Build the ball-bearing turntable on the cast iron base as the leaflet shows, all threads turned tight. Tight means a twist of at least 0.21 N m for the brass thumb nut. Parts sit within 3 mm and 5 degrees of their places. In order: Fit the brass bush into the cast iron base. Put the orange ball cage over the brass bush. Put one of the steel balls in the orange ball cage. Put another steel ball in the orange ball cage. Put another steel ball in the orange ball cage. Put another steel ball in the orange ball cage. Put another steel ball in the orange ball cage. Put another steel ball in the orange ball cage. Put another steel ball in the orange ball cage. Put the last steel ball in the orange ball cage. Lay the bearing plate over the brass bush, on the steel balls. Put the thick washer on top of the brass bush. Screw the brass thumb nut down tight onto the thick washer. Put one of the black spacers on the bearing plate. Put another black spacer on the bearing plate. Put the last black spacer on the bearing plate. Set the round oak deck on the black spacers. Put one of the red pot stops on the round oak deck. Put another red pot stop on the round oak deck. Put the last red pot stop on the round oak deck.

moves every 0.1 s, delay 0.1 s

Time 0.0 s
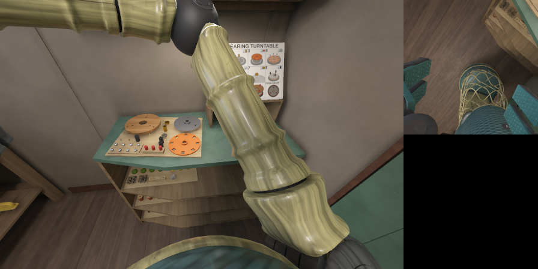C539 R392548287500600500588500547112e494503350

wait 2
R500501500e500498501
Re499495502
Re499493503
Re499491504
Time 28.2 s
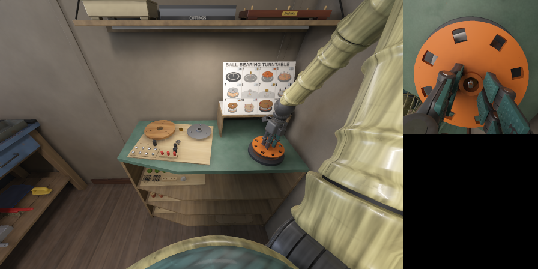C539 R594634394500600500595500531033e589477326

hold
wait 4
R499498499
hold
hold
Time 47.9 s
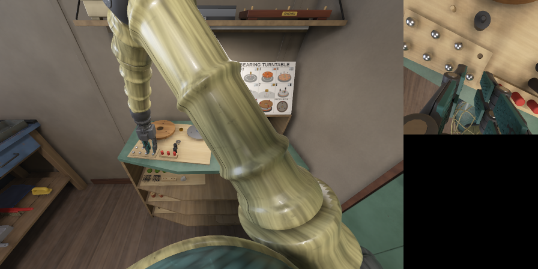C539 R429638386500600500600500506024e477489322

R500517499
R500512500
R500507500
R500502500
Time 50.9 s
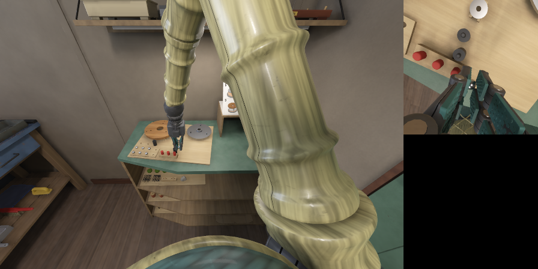C539 R471630385500600500600500506011e504475324

R553500498
R553501499
R553501499
R554501498
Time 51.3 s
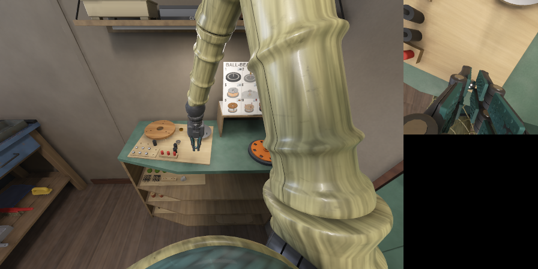C539 R494631385500600500600501505011e519471326

R554500498
R553500498
R553501498
R553501499
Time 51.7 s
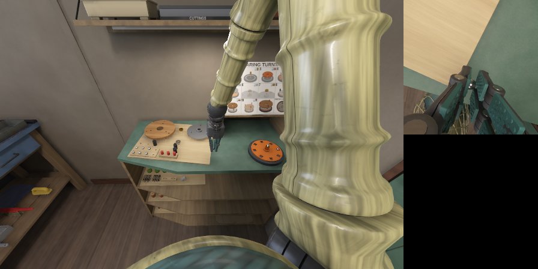C539 R518631384499600499600501505011e535469327

R554501499
R554500499
R553500499
R553500499
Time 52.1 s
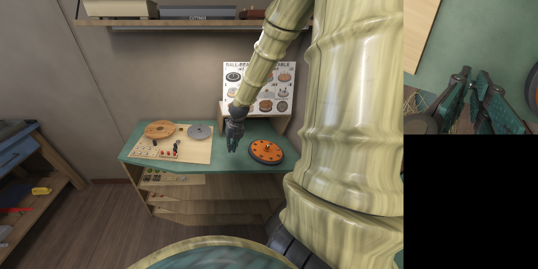C539 R542631384499600500600501505011e552468327

R554500499
R554500499
R554500499
R554500499e536504492
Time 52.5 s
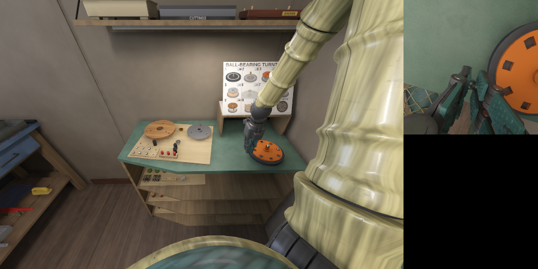C539 R565632383499600499600501505011e568469325

R554500500
R553500499
R549501499
R542503500
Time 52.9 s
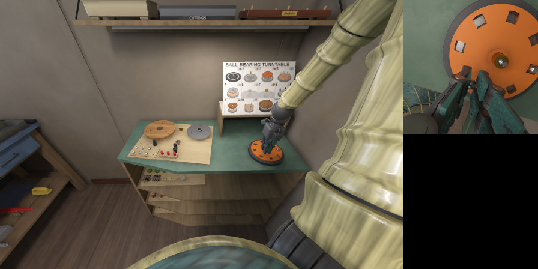C539 R589632383499600499600501505011e585472321

R535505500
R527506500e510506503
R518507500e502505507
R511507500e498504509
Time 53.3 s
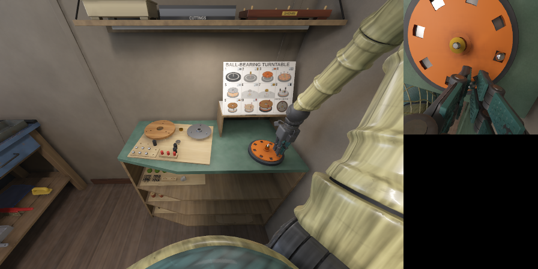C539 R604634382499600499600501505011e594475320

R504504500e497502506
R501501500
hold
hold
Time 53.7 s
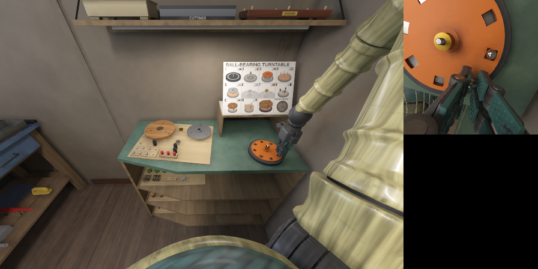C539 R607637383500600500600500505011e593476323

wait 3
R499499499
hold
R499499500
hold
hold
R499507499
R499514499
